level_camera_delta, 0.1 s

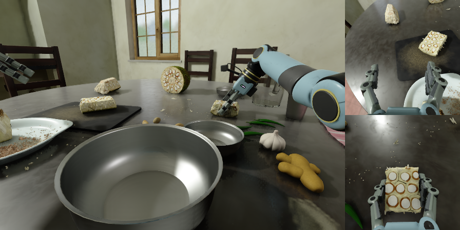R 198 198 626, -48 85 21, 39 -1 92, 74. L -496 48 539, 17 64 75, 90 21 -38, 104. Camera 218, 0 33 94, 100 0 0

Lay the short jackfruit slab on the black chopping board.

R500501500500500500494
